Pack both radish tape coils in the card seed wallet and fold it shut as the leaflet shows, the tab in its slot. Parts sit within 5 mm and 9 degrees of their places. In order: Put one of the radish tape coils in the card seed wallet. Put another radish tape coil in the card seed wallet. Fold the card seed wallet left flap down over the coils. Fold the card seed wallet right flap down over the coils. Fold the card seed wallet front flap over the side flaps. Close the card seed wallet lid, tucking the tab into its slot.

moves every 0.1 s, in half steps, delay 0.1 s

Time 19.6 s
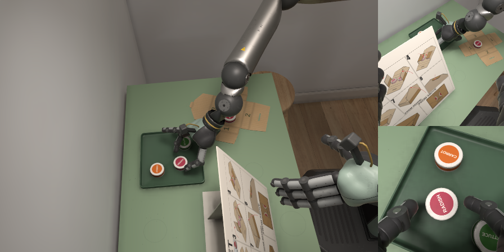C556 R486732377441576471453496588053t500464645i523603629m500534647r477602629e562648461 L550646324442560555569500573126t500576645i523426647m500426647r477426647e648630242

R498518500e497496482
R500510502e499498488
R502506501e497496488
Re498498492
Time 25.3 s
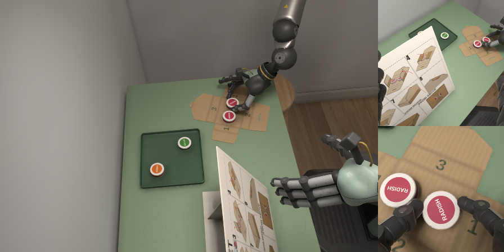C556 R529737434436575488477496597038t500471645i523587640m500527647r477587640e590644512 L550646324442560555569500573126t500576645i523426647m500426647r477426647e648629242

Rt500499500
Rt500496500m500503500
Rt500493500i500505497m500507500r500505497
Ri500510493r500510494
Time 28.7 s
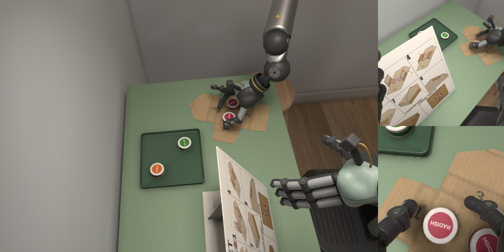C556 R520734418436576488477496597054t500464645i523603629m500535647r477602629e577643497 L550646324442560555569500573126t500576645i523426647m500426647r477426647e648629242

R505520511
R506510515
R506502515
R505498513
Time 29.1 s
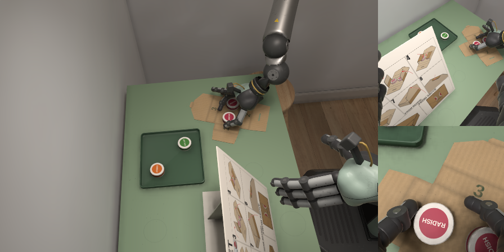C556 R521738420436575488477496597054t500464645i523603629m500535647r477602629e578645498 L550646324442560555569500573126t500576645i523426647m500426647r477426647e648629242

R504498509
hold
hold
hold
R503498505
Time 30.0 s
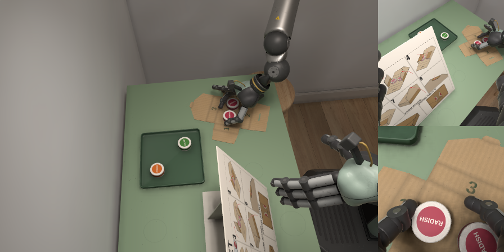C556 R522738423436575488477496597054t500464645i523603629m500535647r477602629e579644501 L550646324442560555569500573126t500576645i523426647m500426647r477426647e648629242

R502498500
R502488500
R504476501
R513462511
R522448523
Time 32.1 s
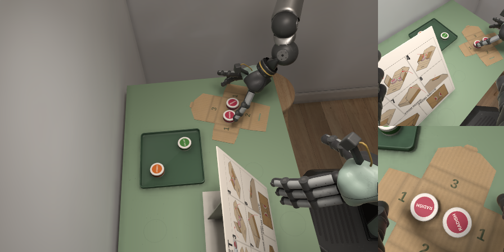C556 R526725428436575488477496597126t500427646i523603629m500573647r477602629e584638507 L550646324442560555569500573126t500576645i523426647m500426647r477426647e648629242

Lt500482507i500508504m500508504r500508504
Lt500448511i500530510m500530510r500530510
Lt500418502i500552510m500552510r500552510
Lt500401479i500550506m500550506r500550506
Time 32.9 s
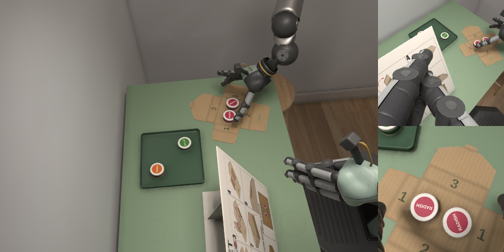C556 R526725428436575488477496597126t500425645i523603629m500573647r477602629e584638507 L550646324442560555569500573000t500481644i523483657m500469658r477483657e648629242

Lt500502498i500510485m500523486r500510485
Lt500514500i500504467m500521466r500504467
Lt500517500i500495460m500515458r500495460
Lt500518501i500490470m500513464r500490470
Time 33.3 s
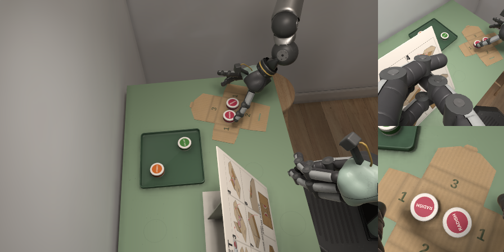C556 R526725428436575488477496597126t500425645i523603629m500573647r477602629e584638507 L550646324442560555569500573000t500483642i523499640m500474649r477499640e648629242

Lt500514502m500511473
Lt500508501i500496495m500501490r500496495
Lt500504501i500498498m500500495r500498498
R500498502t500502500m500498500 Lm500501497
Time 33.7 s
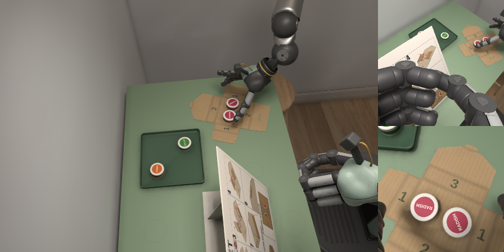C556 R526725428436575488477496597126t500425645i523603629m500573647r477602629e584638507 L550646324442560555569500573000t500500643i523490609m500487612r477490609e648629242

R499498502500500498500t500505500m500495500 L498504507504496493500t500500501
R497498505499502496500t500509500m500492500 L491512515510488483500m500501499
R496500507498502492500t500510500m500490500 L484524527517480471500
R492502510498502490500t500510500m500490500 L478532537523472461500
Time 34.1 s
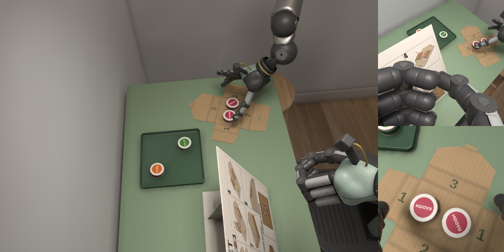C556 R526725428437576488478497597120t500430645i523603629m500568647r477602629e584638507 L549648325443562555565493575000t500501644i523489608m500487609r477489608e645629242

R491502513497504488500t500508500m500489500 L476536543525468454500t500499501m500501499
R491502515497504486500t500507500m500489500 L477538547527464452500
R493500514497506486500t500506500m500489500 L478540551526460450500e417494521
R493500514498506486500t500506499m500489499 L479540553522460451500t500499500
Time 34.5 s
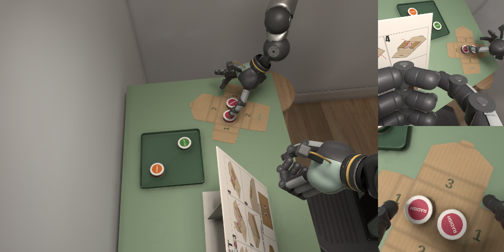C556 R524726430443581488480501598096t500441646i523603629m500554647r477602629e584636507 L544656334452568555539460583000t500501645i523489608m500488608r477489608e629628244

R493500514498506486500t500507499m500489494 L479540553521458451500
R493498514498506486500t500508499m500489490 L479542555521456451500
R493498514498506484500t500509500m500494494 L482542558519456452500
R495498514498508484500t500509496m500496493 L484542560517454452500
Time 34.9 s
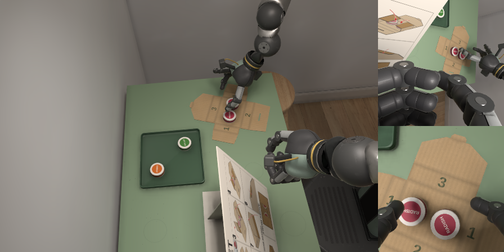C556 R522727433452587489485504599074t500448645i523603629m500539641r477602629e583635506 L538666345462575554494440579000t500500645i523489608m500488608r477489608e611628250

R496498516500508485500t500509493m500497495 L486540559513452453500
R496498516500508485500t500509490 L488542557511452454500
R497498513500508484500t500505493m500499498 L488544559511450456500e433504554
R499498513500510484500t500504494 L488546557509448456500e435510554
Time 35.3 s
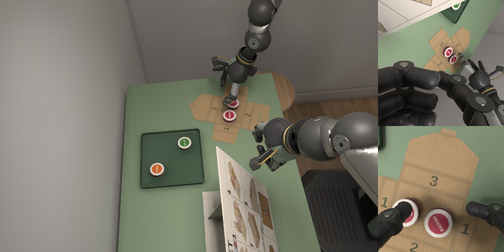C556 R521727436461592491491506599057t500459639i523603629m500534634r477602629e581633504 L535676358472581551447442562000t500500645i523489608m500488608r477489608e594630260

R499496513500510484500t500502496 L489544554506446459500e439512561
R501496512500510485500t500501500m500498499 L491546554504446460500
R501498512500510485500t500500503i500497502m500495499r500496504 L491546552505446462500
R501496512500510484500t500500499i500500499m500501500r500501500 L493548551505444462500
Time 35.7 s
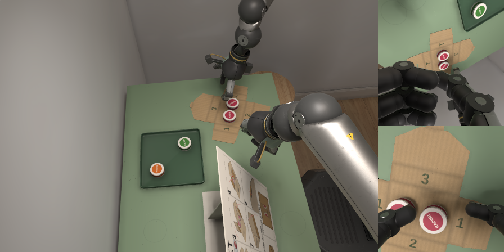C556 R520727439472596493500507600052t500464632i523603629m500533633r477602629e579632502 L532686370479586546412463530000t500500645i523489608m500489608r477489608e581632272

R503498512500510484500i500501499 L494550547503442464500
R502498510500510485500r500501499 L491550544502440467500
R504498509502512485500r500501499 L492552541500440467500e466502560
R505498511502512485500e484492477 L491552537498440469500e470500559
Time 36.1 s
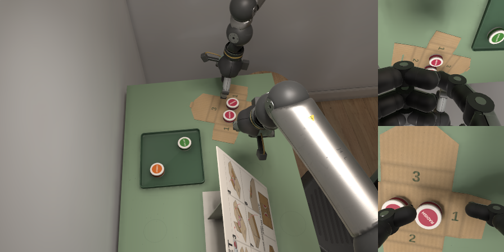C556 R521727442483598495508506599052t500464632i523603629m500534633r477601630e577631499 L529698381485590541401489487000t500500645i523489608m500489608r477489608e572637285

R507500511500510485500r500502498 L490550532499438471500e475514556
R507500511500510485500e484490477 L490554527499438471500e479530555
R508500508502512485500e483484473 L489556523497438474500
R506500509502512485500e483488473 L488554519498438476500e486520549
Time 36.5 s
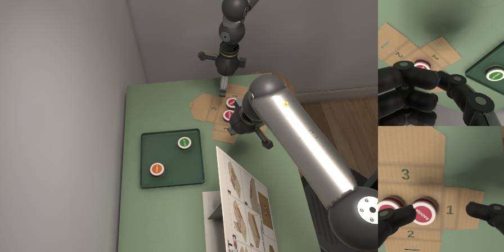C556 R522727444495600497517504598052t500464632i523603629m500534633r477601631e575629495 L527710388489594533418510444000t500500645i523489608m500489608r477489608e566640298

R508506508503510487500e485498475 L489558513496440478500e489510544
R508512506501510489500e485498473 L488558509497446482500
R505522505502508491500e485502475 L491556506497460488500
R503530503500504494500e487508481 L497550503499474494500
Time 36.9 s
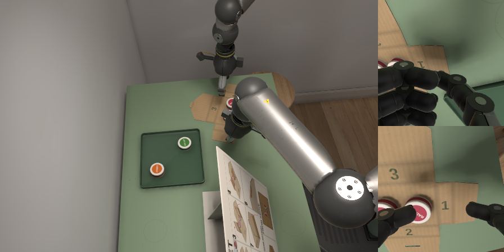C556 R523729446505600499526500597052t500464632i523603629m500534633r477601631e572627491 L523723391491596527452520414000t500500645i523489608m500489608r477489608e564644307

R504530501e491514488 L500540500500486498500
R503520497e494514491 L500522500
R504512499 L503512497500500500500
hold
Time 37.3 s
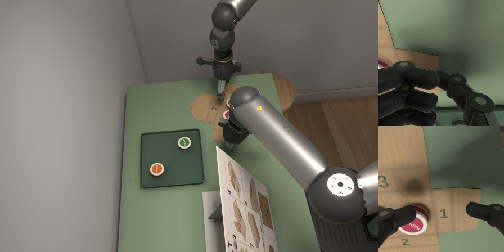C556 R523735447508600499527499596052t500464632i523603629m500534633r477601631e570629489 L523732392491596525464520409000t500500645i523489608m500489608r477489608e564649310

L501498498
hold
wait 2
L504496499
hold
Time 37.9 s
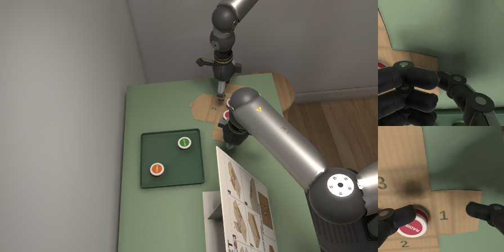C556 R523735447507600499527499596052t500464632i523603629m500534633r477601631e570629489 L523732392491596525464520409000t500500645i523489608m500489608r477489608e564649310

hold
hold
R502502500 L501502498502488500500
R502508500 L501506498502474500500
R502516500 L503510497502460500500
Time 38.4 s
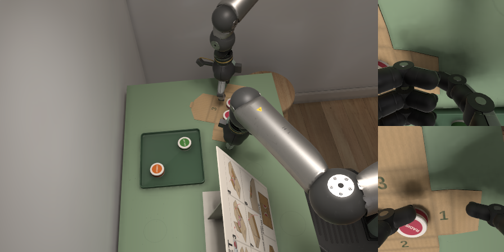C556 R523736447507600499527499596052t500464632i523603629m500534633r477601631e570629489 L523732392490596525467521408000t500500645i523489608m500489608r477489608e564650310

R501520498 L501512498504452499500
R502520500 L501514498504456499500
R502518500 L501516498504464501500
R502512500 L502516500502480501500
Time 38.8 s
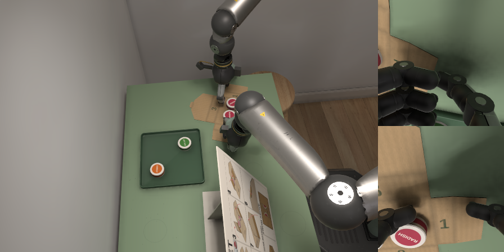C556 R523740447508600499527499596052t500464632i523603629m500534633r477601631e570632488 L522735391483596523498523403000t500500645i523489608m500489608r477489608e565654309

R503508497 L502514500
hold
hold
Lt500502501
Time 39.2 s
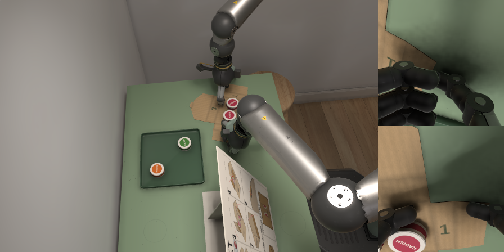C556 R523742447507600499527499596052t500465631i523603629m500534633r477601631e570633487 L522738391480595522506524403000t500498644i523489608m500489608r477489608e566656309

Rt500499501
Rm500499501 Lt500503501
R502506500 L505500505
R504508499t500499502 L508498508t500503502
R504510499 L509498510t500503502
L507498511
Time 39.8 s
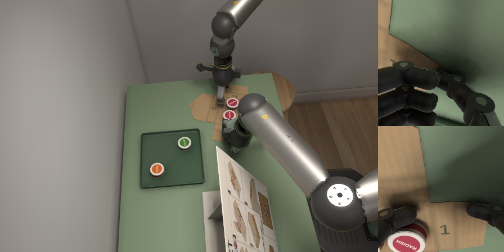C556 R523742447507600499527499596052t500465631i523603629m500534633r477601631e570633487 L523738392480595522506524403000t500500645i523489608m500489608r477489608e566656309

L504496507
L503492503
Rt500498502 L502490501
L500488500t500499500
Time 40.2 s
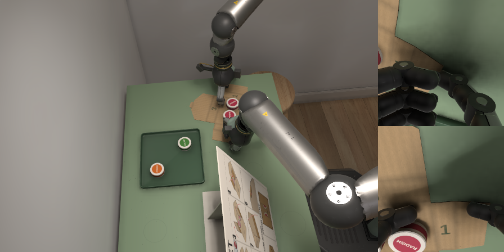C556 R523742447507600499527499596052t500465631i523603629m500535633r477601631e570633487 L524737393480595522506524403000t500502646i523489608m500489608r477489608e565656310

L500496498
L499502494t500498499
Rm500498501 L499506490t500498499
Rt500497502 L499506488t500498499
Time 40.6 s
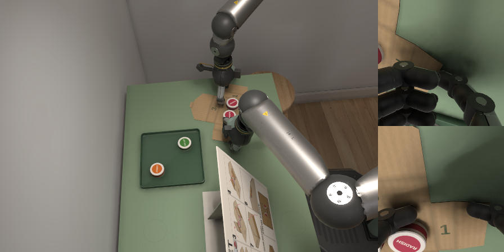C556 R523742447507600499527499596052t500465631i523603629m500535633r477601631e570633487 L523736393480595522506524403000t500501646i523489608m500489608r477489608e565656310

Rm500498502 L500506494
L500506500
Rm500498502 L501504504
L503502505
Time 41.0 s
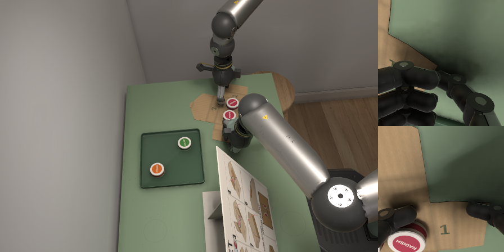C556 R523742447507600499527499596052t500465631i523603629m500534633r477601631e570633487 L523738392480595522506524403000t500499645i523489608m500489608r477489608e566656309

R504510499 L504500507
L504498509t500501500
Rt500497502 L501494506502500500500
L500490502504500501500
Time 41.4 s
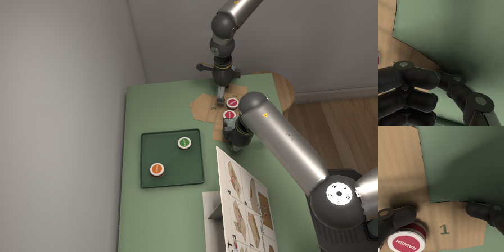C556 R523742447507600499527499596052t500464631i523603629m500534633r477601631e570633487 L524737393480595522506524403000t500500645i523489608m500489608r477489608e566657310

L502480501506500500500
L503472503508502500500
Rt500498502 L504468507
L505468513
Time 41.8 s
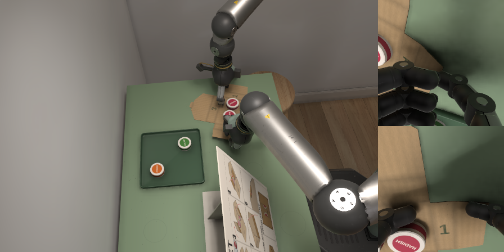C556 R523742447507600499527499596052t500464631i523603629m500534633r477601631e570633487 L524733394480594527505529404000t500501645i523489608m500489608r477489608e566656307

Rm500499501 L505468521498502500500t500498499
L507468527496508499500e486472533
L509474535490518501500e480456551
L510480539484526500500t500497499e479446570
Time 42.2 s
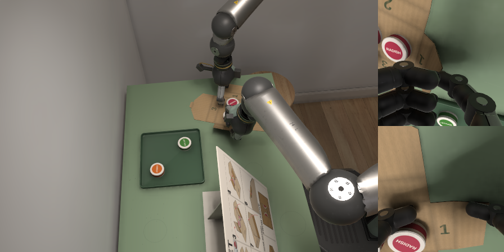C556 R523742447507600499527499596052t500465631i523603629m500534633r477601631e570633487 L525726399482595526501527404000t500501645i523489608m500489608r477489608e564652311

L509492535478530502500e483446579
L506502525474530503500e490450581
L504510515477526506500e495462569
L505512511481520507500
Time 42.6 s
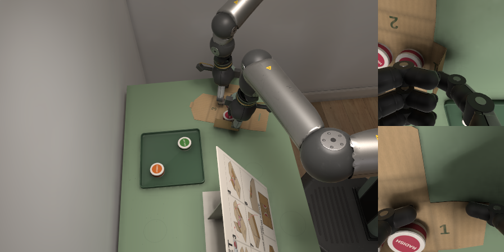C556 R523742447507600499527499596052t500464631i523603629m500534633r477601631e570633487 L526725405484598513479510403000t500499644i523489608m500489608r477489608e561640326

Rt500498501 L504512509485510506500
L504510507487502505500e503488545
L503506503t500501501
hold
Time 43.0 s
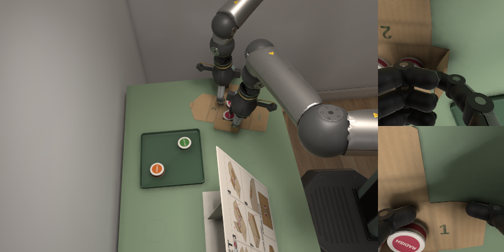C556 R523742447507600499527499596052t500464631i523603629m500534633r477601631e570633487 L527727407481598504473498404000t500498644i523489608m500489608r477489608e561637337

Rt500499501m500500501
hold
Lt500501500
hold
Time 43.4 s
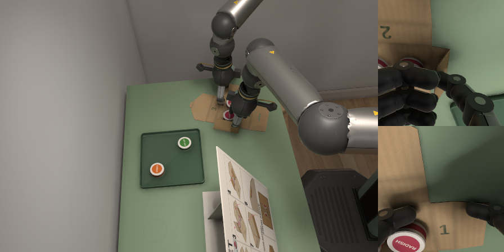C556 R523742447507600499527499596052t500464631i523603629m500534633r477601631e570633487 L527727407481598504473498404000t500500645i523489608m500489608r477489608e561636338

Rt500499501
hold
L500500498
Rt500500501 L500502498
Rm500500502
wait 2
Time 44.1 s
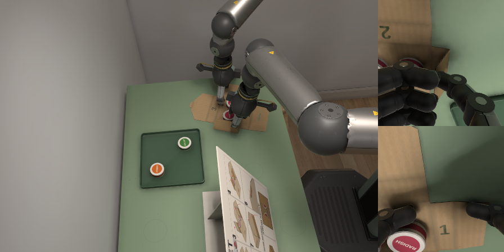C556 R523742447507600499527499596052t500464631i523603629m500534633r477601631e570633487 L527728407481598504473498404000t500500645i523489608m500489608r477489608e561636338

L496502491510502498500t500501501
L492506484517504494500
L491518471520504491500
L490526470520504491500
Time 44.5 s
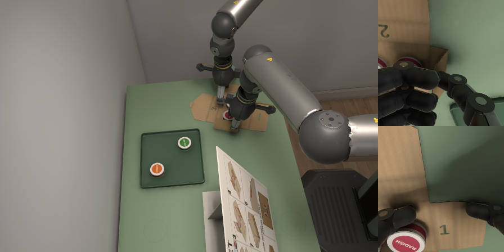C556 R523742447507600499527499596052t500464631i523603629m500534633r477601631e569633487 L526729406483598510472505404000t500501646i523489608m500489608r477489608e560638332

Rt500500501 L494534477518504491500t500499499
L498532490514502492500
L502524501
L506510507
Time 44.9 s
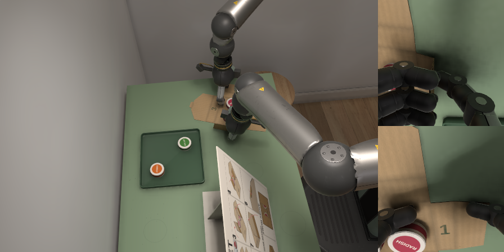C556 R523742447507600499527499596052t500465631i523603629m500534633r477601631e570633487 L524735401490597523470519406000t500500645i523489608m500489608r477489608e561644321

L506502509
L506496509
L504492507
L503488505t500498499
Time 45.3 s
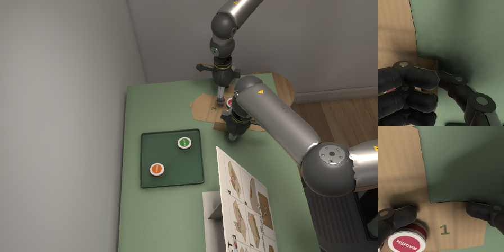C556 R523742447507600499527499596052t500465631i523603629m500534633r477601631e570633487 L525737403490597524471520407000t500501645i523489608m500489608r477489608e561645321

L503486505
L504486507t500497499
L505488511499500502500
L505490513495500505500
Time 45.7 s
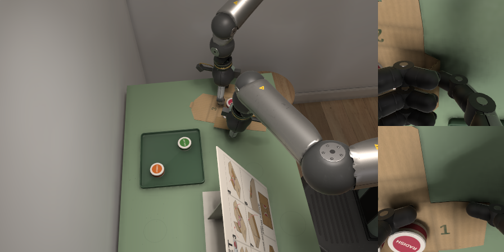C556 R523742447507600499527499596052t500465631i523603629m500534633r477601631e570633487 L525734404490597524471520407000t500501645i523489608m500489608r477489608e561644322

L506496515493500504500
Rt500501500 L504504515t500496499
Rt500501500 L503508514497500503500
Rt500501500 L506512515497498505500
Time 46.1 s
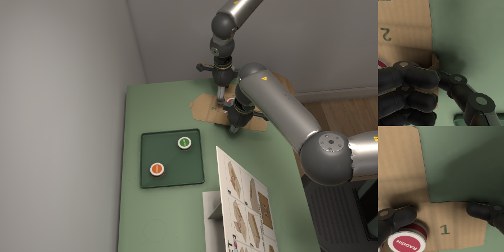C556 R523742447507600499527499596052t500465631i523603629m500534633r477601631e569633487 L526732406488597520470516406000t500500645i523489608m500489608r477489608e561642326

Rt500500501m500499502 L505514513495498505500t500500501
L504510507495500505500t500502502
L502500501499500504500t500502501
R504510499500500500500 L501498496t500502501
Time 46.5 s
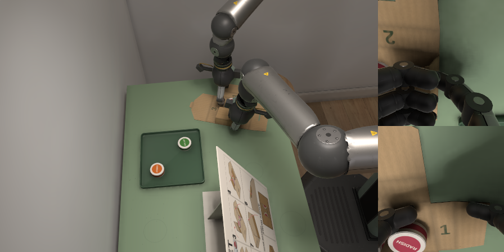C556 R523742447507600499527499596052t500465631i523603629m500534633r477601631e569633487 L527734409484597517470512405000t500497645i523489608m500489608r477489608e561643330

R504510499 L497496486498498500500t500502500
Rt500499500 L495494479496498501500t500502500
L495486479496500501500
L497476486496500501500
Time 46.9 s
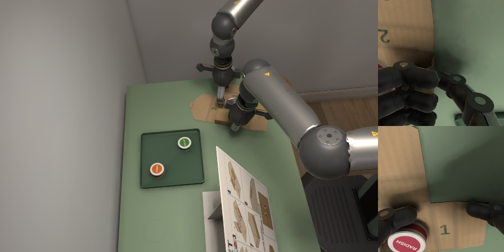C556 R523742447507600500527499596052t500465631i523603629m500534633r477601631e569633487 L526733407483597516471510405000t500500645i523489608m500489608r477489608e561642328

Rt500500501 L504466501495500503500
Rt500500501 L512462513495500505500e498472517
L512474524500498506500e499480521
L513494526502500508500
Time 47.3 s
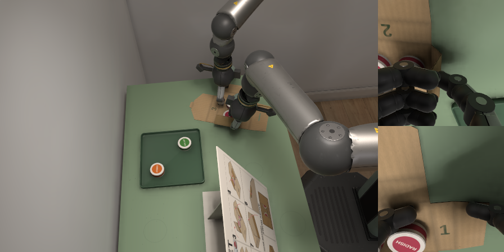C556 R523742447507600500527498596052t500465630i523603629m500534633r477601631e569633487 L526727407480597513471507405000t500500645i523489608m500489608r477489608e560638329

L510506522507502511500
L508510516511502512500
Rt500501500 L507510513516502513500
L508512508516504513500t500499500
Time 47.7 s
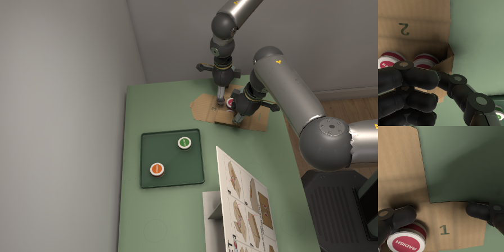C556 R523742447507600500527498596052t500465631i523603629m500534633r477601631e569633487 L528727412473595517470509405000t500500645i523489608m500489608r477489608e560639330

L507508502510504508500
hold
Rm500500502
hold
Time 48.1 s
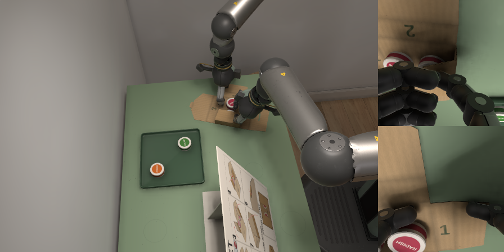C556 R523742447507600500527498596052t500465630i523603629m500534633r477601630e569633487 L529729413468592525467514407000t500500645i523489608m500489608r477489608e561641325

hold
hold
L502504500507500502500
L502510500514502505500
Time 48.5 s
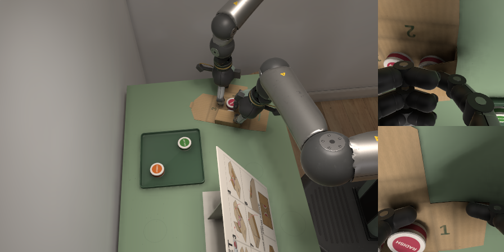C556 R523742447507600500527498596051t500465630i523603629m500534633r477601630e569633487 L529729413468592525467514407000t500500645i523489608m500489608r477489608e561641325

L503512497511504503500t500501500
L504508499507502502500
L502512500
L500514498
